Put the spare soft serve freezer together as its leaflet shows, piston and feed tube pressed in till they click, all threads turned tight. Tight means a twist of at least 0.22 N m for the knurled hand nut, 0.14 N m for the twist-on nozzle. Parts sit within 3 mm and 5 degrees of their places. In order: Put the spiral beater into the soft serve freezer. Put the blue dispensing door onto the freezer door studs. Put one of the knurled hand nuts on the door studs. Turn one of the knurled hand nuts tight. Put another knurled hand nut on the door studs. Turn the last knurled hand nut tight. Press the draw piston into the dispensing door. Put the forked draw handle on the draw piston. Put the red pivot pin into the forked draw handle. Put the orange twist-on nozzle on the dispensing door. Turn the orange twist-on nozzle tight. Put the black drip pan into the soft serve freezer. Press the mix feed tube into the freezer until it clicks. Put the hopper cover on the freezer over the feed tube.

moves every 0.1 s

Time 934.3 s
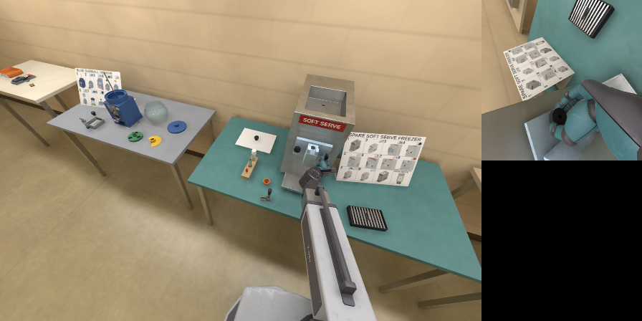C549 R604676407528488595554584495026t516525622i524566623m507567622r492528565l483531556e567653339 E521548

R500502499502499506500t500501500i500501500m500501500r500500501l500500501
R500501499498499496500t501500500i500502500m500501500r499500500l501500500
R500500499495499485500m500502500r500500499l501500500
R501499499492498472500t499500499i500501500m500502500r500500499
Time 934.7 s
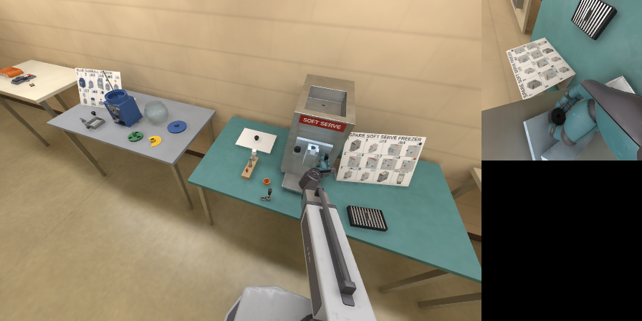C549 R604676406526488596563577493030t518524622i525569623m507569623r492528566l484531556e567654338 E521548

R502499498489497463500t499498499i500503500m500504500
R502499498486496457500t498495499i499506500m500505500r500500503l500499504
R502499498485495453500t498496500l500499506
R502498498484495452500t498499500r500502506l499500506
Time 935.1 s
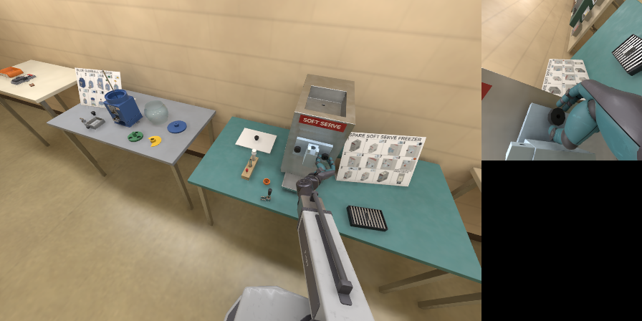C549 R604676406514495599597523488040t516519622i524574623m507574623r492528569l483530560e566664337 E521548

R502498498483496453500r500502506l499500505
R502498499482498453500r500501505l499502508
R501497500482499453500r499502505l500502507
R500498501482499453500r499501504l500501506
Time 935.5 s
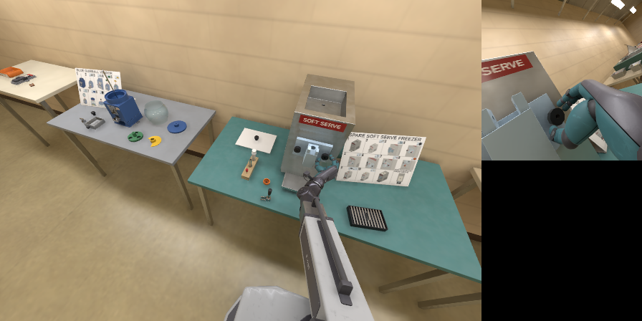C549 R604675405513513598590456494040t515520622i524575623m507574623r491531576l482532568e569672336 E521548

R500498501483500453500l500501502
R499499502484501452500l500500502
R498499503485501452500
R499500503485501452500
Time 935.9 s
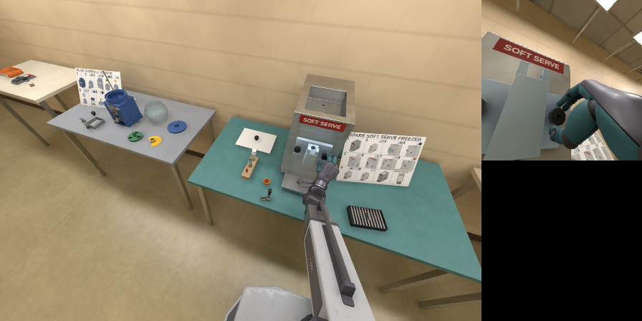C549 R604675406527522594542409509040t515520622i524575623m507574623r491531578l482532570e575678334 E521548

R499501503486501452500
R500501503488500453500
R500501503489499457500
R500501502492498467500
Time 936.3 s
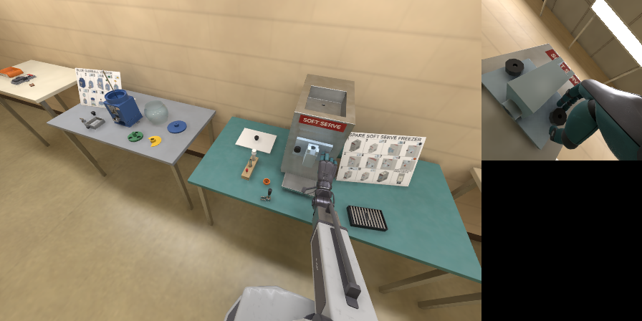C549 R604675407540516590480405525040t515520622i524575623m507574623r491531579l482532570e584680333 E521548

R501501502494498477500
R501501501497499488500
R501500501
hold
hold
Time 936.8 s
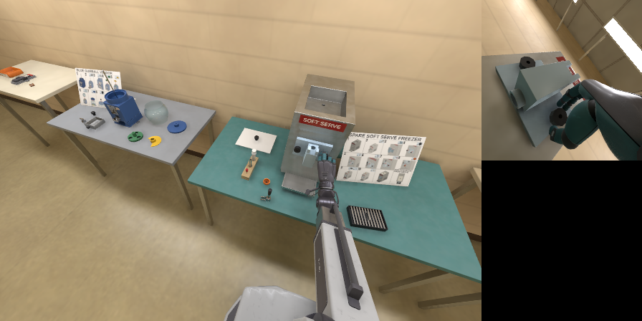C549 R604675407541513590466410528040t515520622i524575623m507574623r491531579l482532570e588680333 E521548

R501500501500500502500t500501500i500498500m499499500
R501500501501500503500t500505500i500494500m499495500
R501500501502500504500t500508500
R501500500502500505500t500504500i500494500m500496500
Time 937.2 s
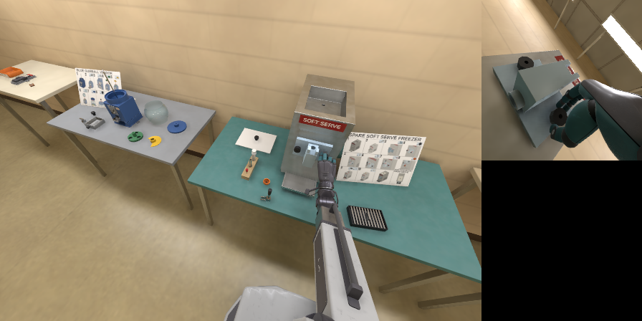C549 R604675407540513591469409527031t515524622i524570623m506571623r491531579l482532570e587680333 E521548

R501500500502500507500t500499500i500495500m500496500
R501500500504500510500i500499500m500495500
R502501500507500518500t501505499i499497499m500499499
R502501500511500527500t501512497i499494498m500496498r500499497l501500497
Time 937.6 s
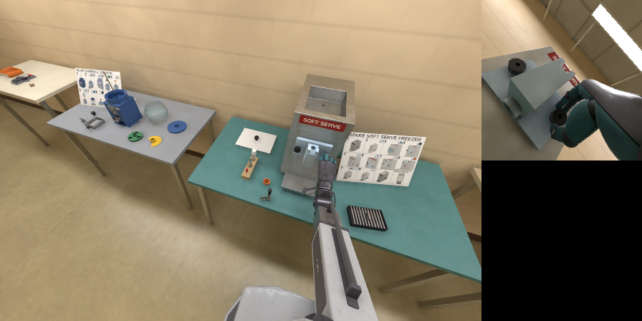C549 R604675407538514592485403521029t515524622i524568623m506568623r491531579l482532570e585682334 E521548

R502501500514500536500t502515496i499492498m500494497r501499496l502499496
R502501500516500542500t502515496i499491498m500493498r501499496
R502501499517500545500t503516496i499490499m500493498r500499496l502500496
R502501499517501545500t503517495i498490498m500492497r500499496l501499496
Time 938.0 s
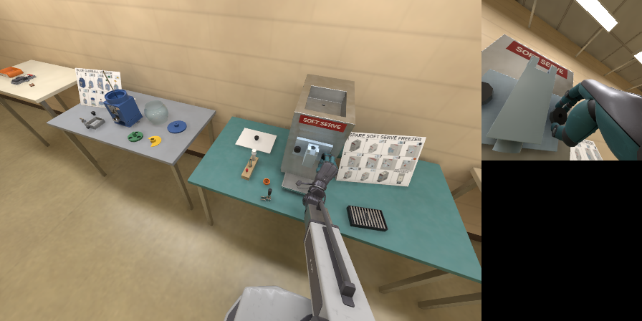C549 R604675407530513594534406502026t514526621i524567623m506568622r492530575l483531566e576683338 E521548

R501501500517501546500t503516495r500499496l501499496
R501502500517501546500i498489497r500499496l501499496
R501502500517500546500m499493498r500499496l501500497
R501502500517500545500r500499496l500500498
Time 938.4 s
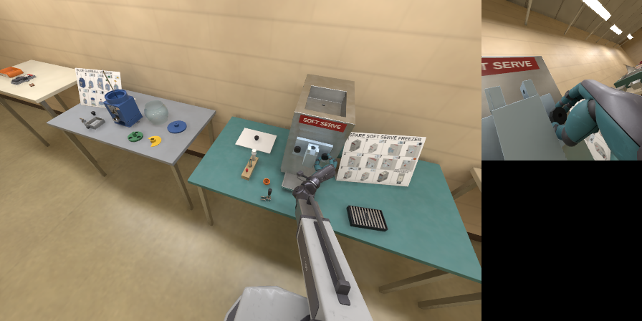C549 R604675407523506597588457482026t515527621i524568623m506567622r492528570l484530560e566676341 E521548

R501501500517500545500t501516495r500499496l500500498
R501501500517500546500
R500501500516500546500
R500501500516500546500r500500497l500501499
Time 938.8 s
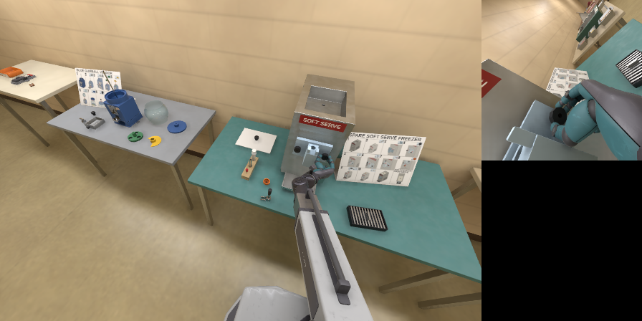C549 R604675407522496597594526480026t515526622i524567623m505567622r492527567l484530558e563664341 E521548

R501501500516500544500
R501502500516500542500
R501502500513500534500
R501502500509499524500t501513496i499492498m500496498r500501499
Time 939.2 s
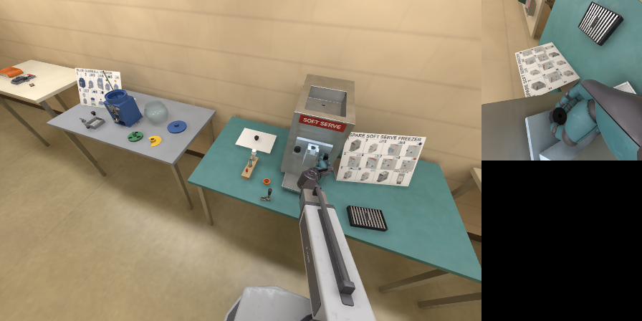C549 R604675407527489596563577491026t515526622i524567623m505567622r492528565l483531557e566654339 E521548

R501502500505499515500t500504499i500497500m500499500r500500499
Rt500501500i500501500m500501500r500500501
R501501499498499495500t500501500r500499500
R501501499495499485500t500500499i500502500m500501500
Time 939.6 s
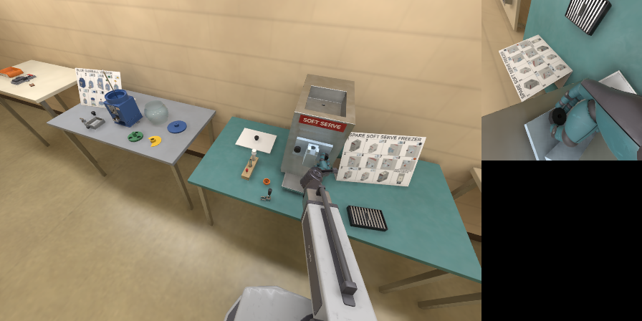C549 R604676407527488595555583495029t515524622i524568623m505567622r492528566l483531557e568653338 E521548

R501500499492498473500t500500499m500502500
R502499498489497464500t500498499i500503500m500504500
R502499498487496457500t500496500i500504500m500505500
R502499498486496454500t500497500m500503500
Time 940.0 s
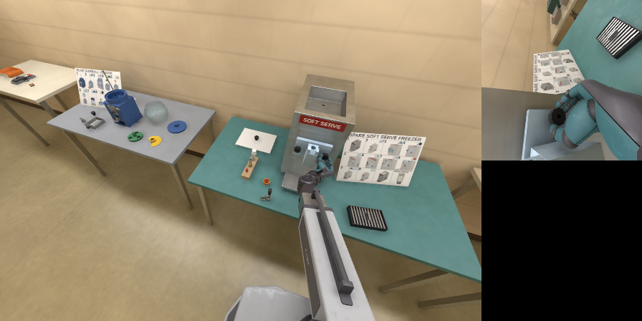C549 R604676406518491598587547488034t515522621i525571623m506571622r492527566l483531557e566661338 E521548

R502499498484496453500i499503500m500502501r500500503l500500506
R502498498483496454500t500500501m501502501r499502507l499500505
R502498499482497454500l499501509
R501498500482499454500l500501505
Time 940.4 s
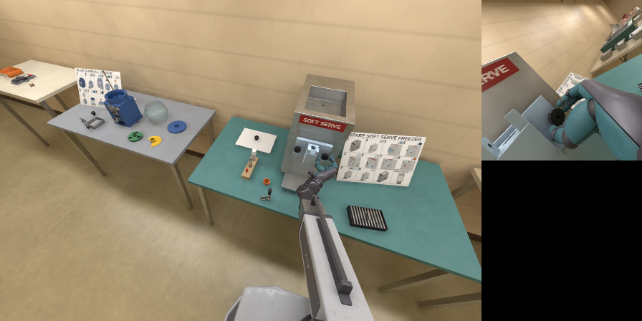C549 R604675405511506599597479491039t515520622i524574623m506574623r492529572l482531563e568670336 E521548

R500498501483500454500r500503505
R500498501484500454500r500502505l500501502
R500499501484501453500r500501503l500501502
R499500502485501453500r500500502l500501505
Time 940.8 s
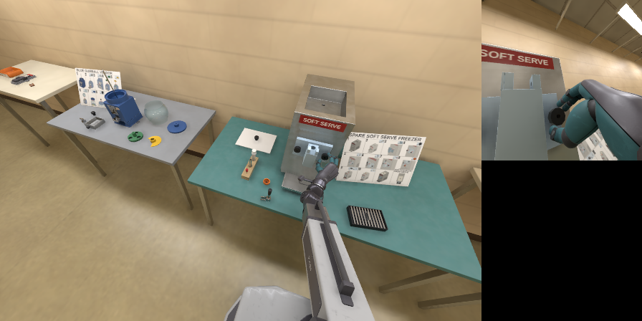C549 R604675405519519596569428501039t515521622i524574623m506574623r492531577l482532566e574677334 E521548

R499501503486501453500
R500501503487501453500
R500501503488500455500
R501501503489499458500
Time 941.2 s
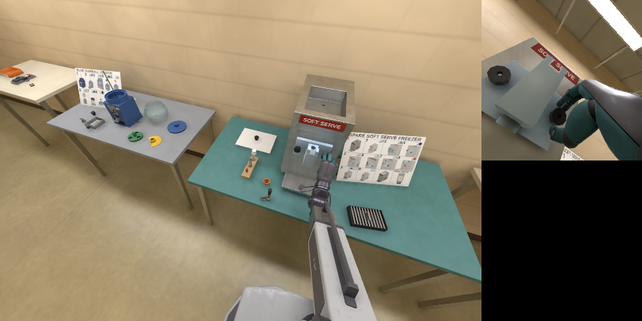C549 R603675406536519591500402520039t515521622i524574623m506574623r492531579l482532570e582680333 E521548

R501501503492499467500
R501500502495499478500
R502500501497499488500
hold
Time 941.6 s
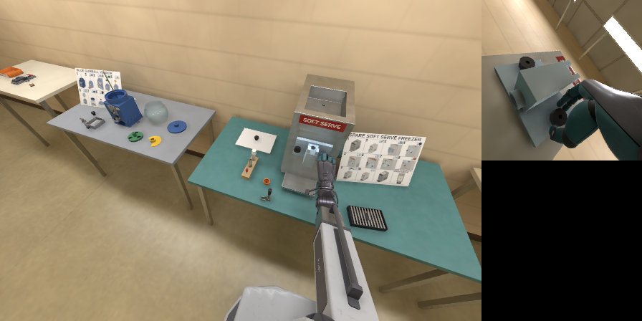C549 R604675407541513590466410528039t515521622i524574623m506574623r492531579l482532570e588680333 E521548

hold
hold
R501500501501500502500t500504500i500497500m500496500
R501499501502500504500t500506500i500495500m500494500
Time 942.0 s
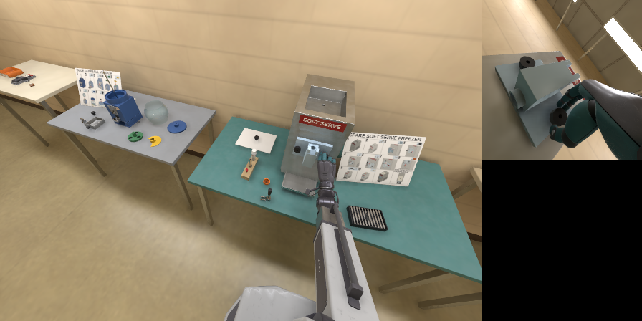C549 R604675407540513591467410527035t515523622i524573623m506572623r492531579l482532570e588680333 E521548

R501500501502500505500t500506500i500495500m500494500
R501500501502500505500t500501500i500495500m500494500
R501500501502500506500t501502499i500498500m500499499
R501500500503500510500t501509497i500497499m500496498r500500498l500500499
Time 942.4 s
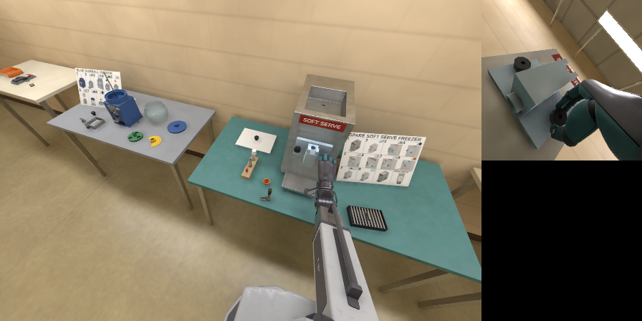C549 R604675407540513591473407525030t514523622i524568623m507568623r492531579l482532570e587681333 E521548

R502501500507500519500t502517495i499495499m499493497r500499496l501499496
R502501500511500527500t502519494i499492498m499490497
R502500499514500536500r500499496l501499496
R502500499516500542500t502515496m500491497r500499496l501499496
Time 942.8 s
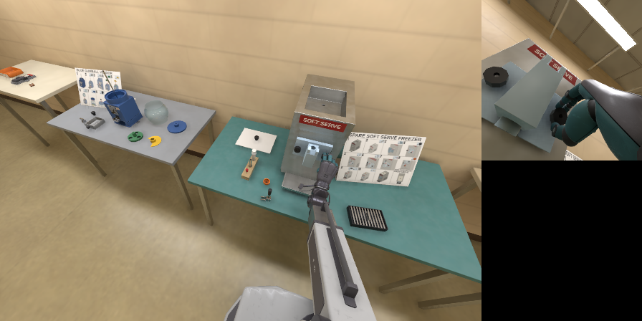C549 R604675407532514594518402508026t515526622i524567622m506568623r492530574l483531565e581683336 E521548

R502501499517500545500t502517495m500490497r500499496
R502501499517501546500r500499496l501500496
R502502499517501546500r500499496l501500496
R502502499517501546500r500499496l501500496
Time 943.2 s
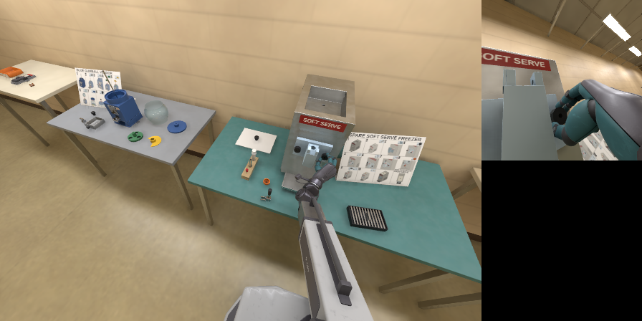C549 R604675407525509597574435487026t516527622i524567623m507568623r492529570l484531560e570680340 E521548

R501502500517500545500r500499496l500500497
R501502500517500546500r500500496l500500498
R501502500517500546500
R501501500517500546500
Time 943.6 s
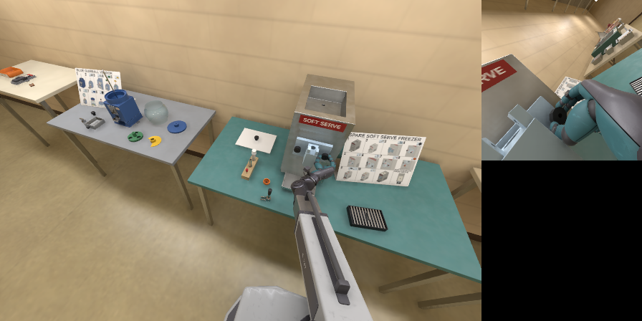C549 R604675407522499598598499478026t516527622i524567623m507568623r492528566l483531557e564671342 E521548

R501501500516500545500t499517494m499490496r500500497
R500501500516500545500
R500502500516500545500
R501502500516500542500
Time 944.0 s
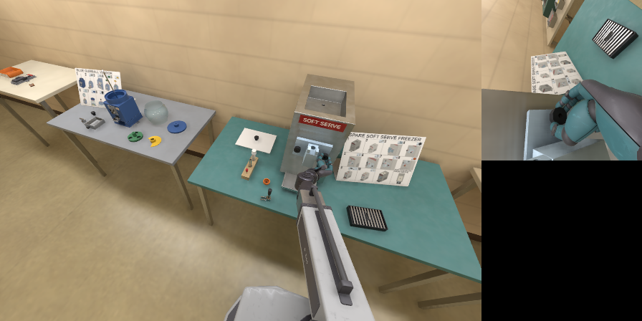C549 R604675407525491596576563486026t516527622i524567622m506568623r492528565l483531557e564658341 E521548

R501502500513500534500
R501503500509499524500t500513496i499494499m500493498
R501502500505499514500t500505499i500498500m500498499r500500499
R501502500501499506500t500501500i500501500m500501500r500500501
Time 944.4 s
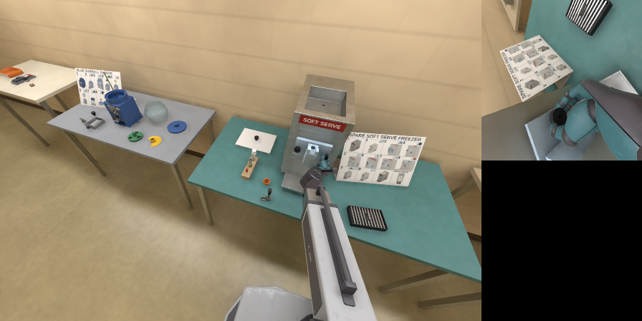C549 R604676407528487595553585496027t515525622i524567623m506568623r492528565l483531557e568653339 E521548

R500501499498499496500t501500500i500502500r499500500
R500501499495499485500m500501500r500500499
R501500499492498473500t500500499i500502500m500502500r500500499
R502499498489497463500t499498499i500503500m500504500
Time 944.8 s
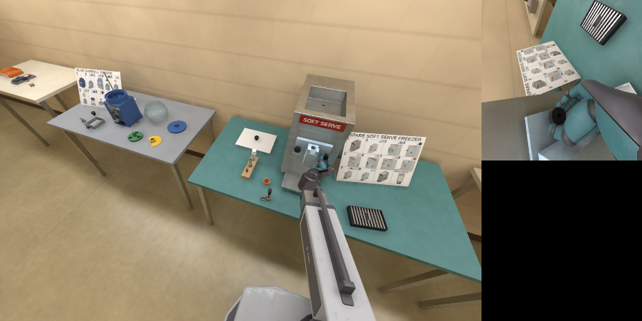C549 R604676407524488596568573492031t517524622i524569623m506569623r492528565l483531557e566656339 E521548

R503499497486496456500t498496499i500504500m500504500
R503499498485495454500m500503500r500501500
R502499498484496453500t499498500m500503500r499501505l500499505
R502498498483497453500r499501506l499500508
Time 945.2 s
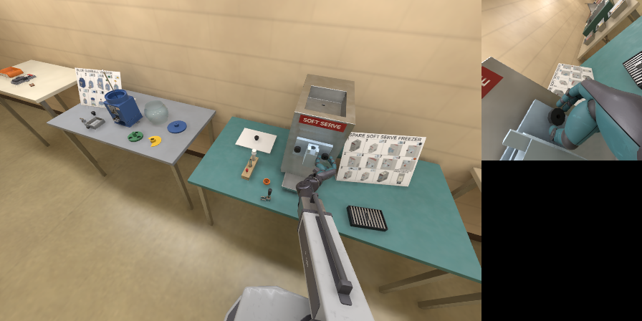C549 R604676406512500599599506488039t515520621i524573623m506574623r492529569l483530560e566666337 E521548

R502498499483497453500i500501500m500501500r500500506l499500506
R501497500482498453500r500501503l499502508
R500498501482500453500r500501503
R500498501483501452500r500501503l500502505
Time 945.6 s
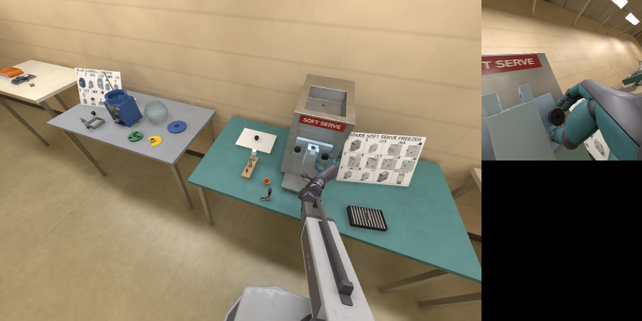C549 R604675405516517597581441497040t515520621i524574623m506575623r492530575l482532568e570673335 E521548

R499499502484501452500r500501503
R498499502485501452500
R499500503486501452500r499501502l500500502
R499502503487500452500
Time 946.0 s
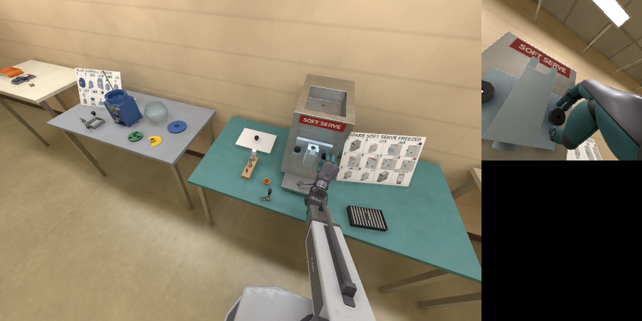C549 R604675406531521593525404513040t515520621i524574623m506575623r491531578l482532570e577679334 E521548

R499502503488499454500
R500501503489499457500
R500501503492499466500
R501501502494499477500
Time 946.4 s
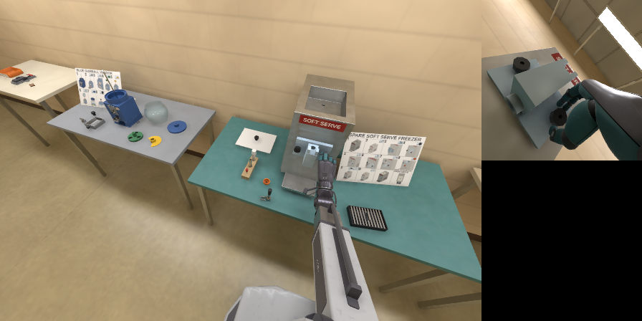C549 R604675407540514590472408527040t515520621i524574623m506575623r491531579l481532571e586680333 E521548

R501500501497499488500
hold
hold
hold
R501500501501500502500t500503500i500498500m500497500
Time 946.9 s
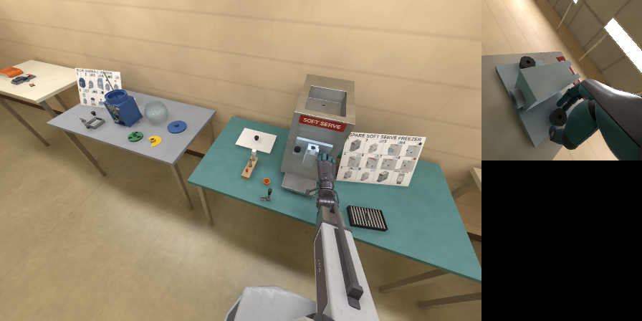C549 R604675407541513591466410528040t515520621i524574623m506575623r491531579l481532571e588680333 E521548

R501500501501500504500t500506500i500494500m500495500
R501500501501499505500t500509500i500491500
R501500501502499505500t500503500i500497500m500495500
R501500500503500506500t500498500i500497500m500495500
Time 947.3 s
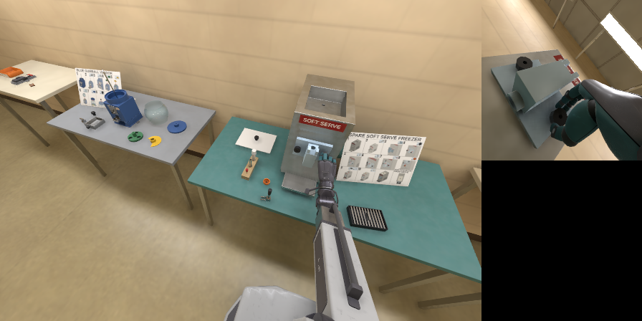C549 R604675407539513591470408526029t515525622i524568623m506570623r491531579l481532571e587680333 E521548

R501500500504500510500t500502500i499499500m500499500r500500499
R502501500507500518500t501510498i499496500m500497499r500499497l501500498
R503501500510500527500t502517495i499493498m499493497r500499496l502499496
R503501500514501537500t502518495i499491498m499491497r500499496
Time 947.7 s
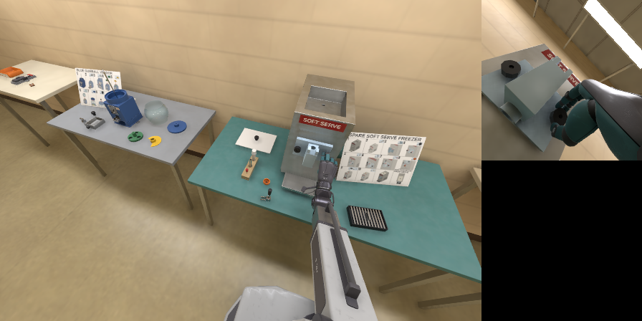C549 R604675407535514593496401516027t515526622i524567623m506569623r491531576l482532569e584682335 E521548

R502501500516501543500i498489497m499489496r500499496l502500496
R502501499517501545500t501517495r500499496l502500496
R502502499517500545500r500499496l501500496
R502502500517500545500r500499496l501499496
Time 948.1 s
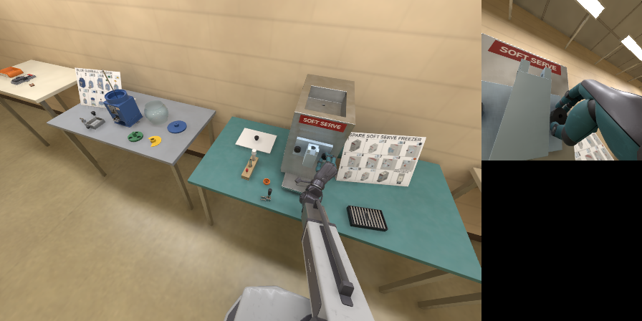C549 R604675407527511596556418494026t516527622i524567623m506569623r491529572l483531563e573682339 E521548

R502502500517501545500t500516495r500499496l501499496
R502502500517501546500r500499496l501500496
R501502500516500546500r500499496
R501502500516500546500t499517495m500490497r500500496
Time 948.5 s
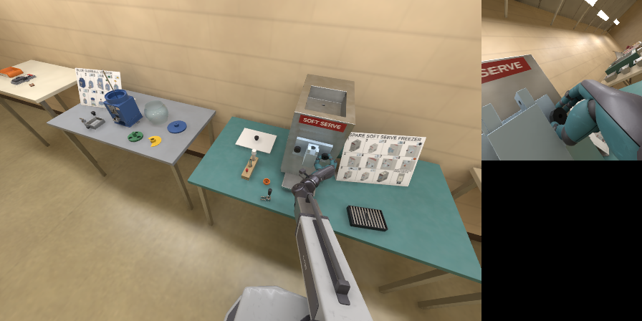C549 R604675407522503597594473480026t516527622i524567623m506568623r492528568l484531558e565673342 E521548

R501502500517500545500
R500502500517500545500
R500502500516500545500r500500497l500500499
R500502501516500545500
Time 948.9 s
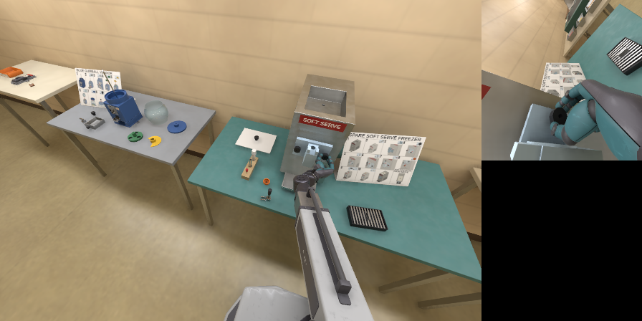C549 R604675407523494597592534480026t516527622i524567623m506568623r492528567l484531557e563661341 E521548

R500502501516499542500
R501502500513499534500t498517494r500501498l500500501
R501503500508499525500t498513496i499492499m500493498l500500501
R501502500504500515500t499505499i500498500m500498499r500500499
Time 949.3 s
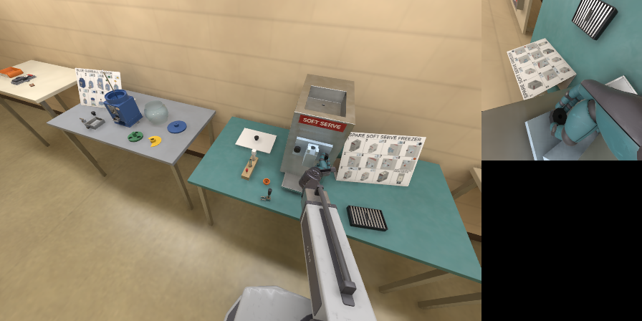C549 R604676407528488595557582494026t516526622i524566623m506567623r492529565l483531556e568653339 E521548

R500502500502500506500t500501500i500501500m500501500r500499500l501500500
R500501500499499495500t501501500i500502500m500501500
R500500500495498485500t501500500m500501500
R501500499492497473500i500501500m500502500
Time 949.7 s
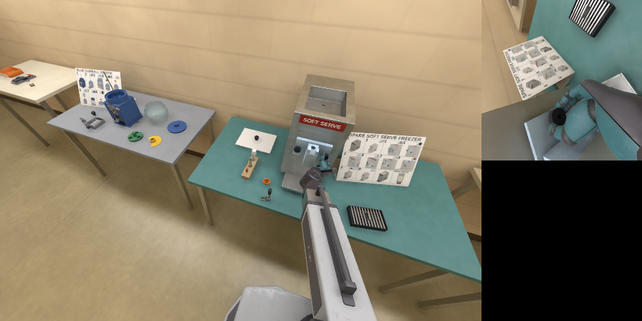C549 R604676407526488596560580494030t517524623i524569623m506569623r492528565l483531556e567654339 E521548

R502499498489497463500t499498499i500503500m500504500
R502499498487496456500t499495499i499506500m500505500r500500503l500499503
R502499498485496453500t498496499i499505500r500501506l499500509
R503499498484496453500t499498500i500502500l499500507
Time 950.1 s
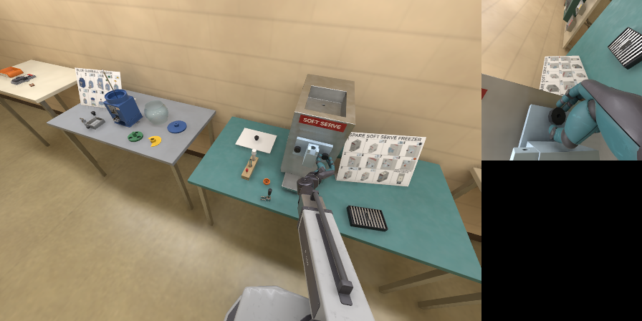C549 R604676406514494599594531488039t516520622i524574623m506574623r492528568l483530559e566664338 E521548

R503498498483497453500r499503507l499502509
R502498499482498453500
R501497500483498454500r499502505l500501505
R500498500483499453500l500501503
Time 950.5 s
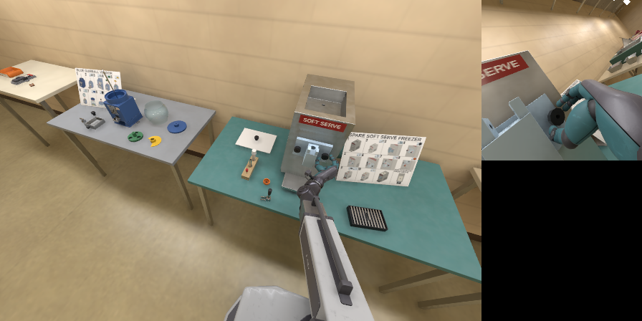C549 R604675406512511599593464493039t515520622i524574623m506574623r491531576l482532568e569672336 E521548

R500498501483501453500
R499499502484501453500l500501502
R499499502485501453500
R499500502486501452500
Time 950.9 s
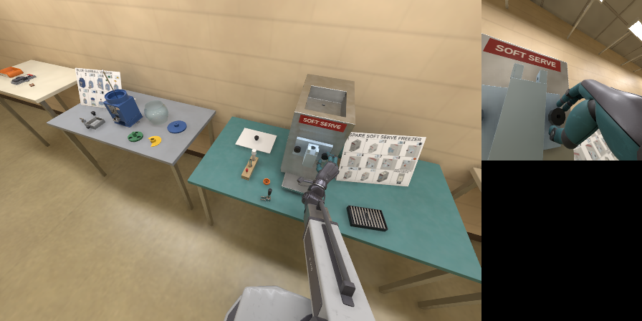C549 R604675406524522595549413507039t515520622i524574623m506574623r491531578l482532570e575678334 E521548

R499501503487501452500
R500501503488500454500
R501501503489499458500
R501501503492498467500
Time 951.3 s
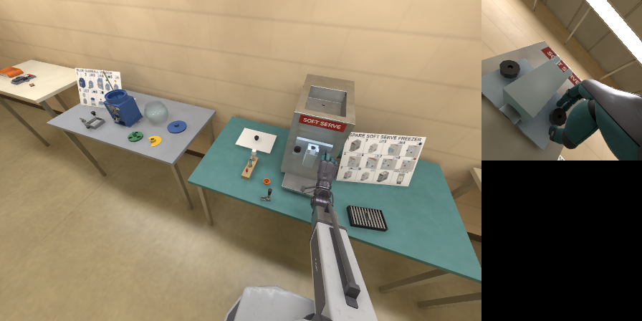C549 R604675407539517591486404524039t515520622i524574623m506574623r491531578l482532570e584680333 E521548

R501501502495498477500
R501500501497499488500
hold
hold
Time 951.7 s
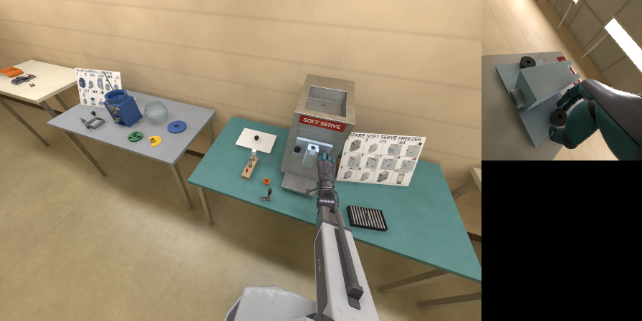C549 R604675407541513591466410528039t515520622i524574623m506574623r491531578l482532570e588680333 E521548

hold
R501500501501500502500t500504500i500496500m500496500
R502500501502500504500t500505500i500494500m500495500
R501500501502500505500i500494500m500495500
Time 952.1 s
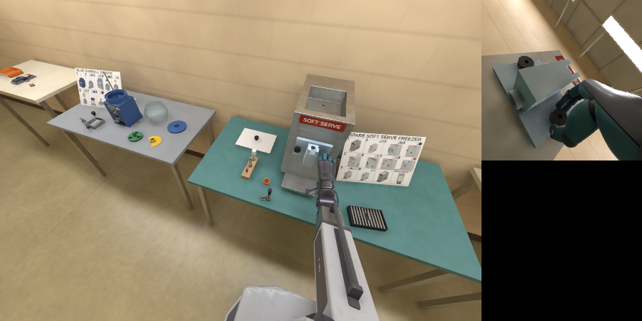C549 R604675407540513591469409526032t516524622i524570623m506570623r491531578l482532570e588680333 E521548

R501500500502500505500t499504500i500494500m500495500
R501500500502500506500t499500500i500499500m500499500
R501501500503500510500t501507498i499496499m500497499r500499498l501500500
R502501500507500518500t502514496i498493498m500494497r501499496l501499497
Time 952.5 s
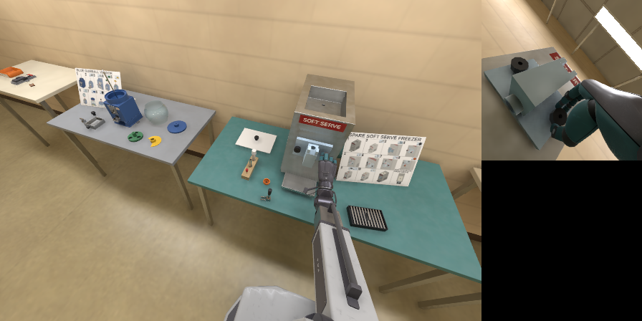C549 R604675407538514591481405523028t514525622i524568623m506568623r491531578l482532569e586681334 E521548

R502501500511500527500t503518495i498491498m500491497l502499496
R502501499514500536500i499491498m500492497r500499496l502499496
R502501499516500543500i499489498m500491497r500499496l502500496
R502501499517501545500r500499496l501499496
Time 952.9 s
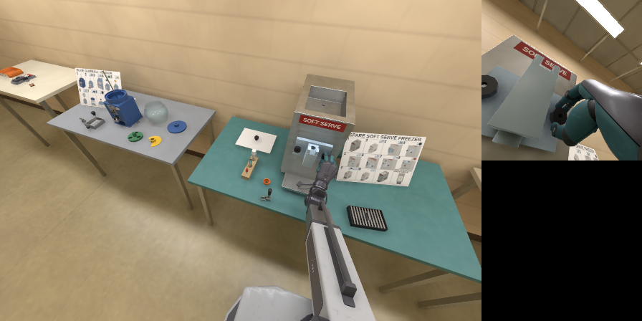C549 R604675407530513595534406502026t515527622i524567623m506568622r492530573l484531564e579683337 E521548

R501501499517501546500r500499496l501499496
R501501500517501546500r500499496l500499496
R501501500517500546500r500499496
R501502499517500545500r500499496l500500498
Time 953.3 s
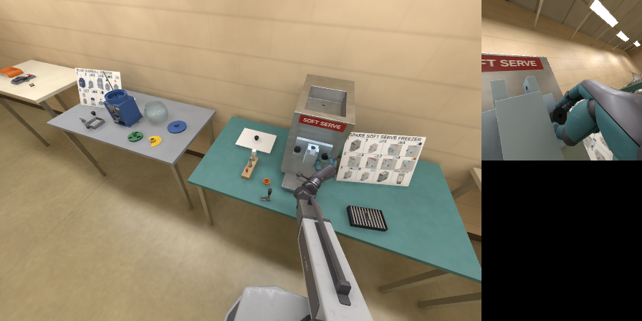C549 R604675407524508597580442485026t515526622i525567623m506568622r492529569l483530559e568678341 E521548

R501502500517500545500r500500496l500501498
R501502500517500546500
R500501500517500547500r500500497
R500501500517500546500
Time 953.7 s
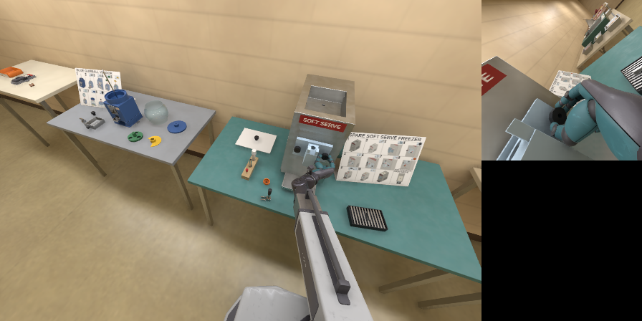C549 R604675407522497598596517479026t516526622i525567623m506567622r492528565l483531557e563668342 E521548

R500501500516500545500t502517495m499493498r500500497
R500501500516500545500
R501501500516500542500
R501502500513499534500
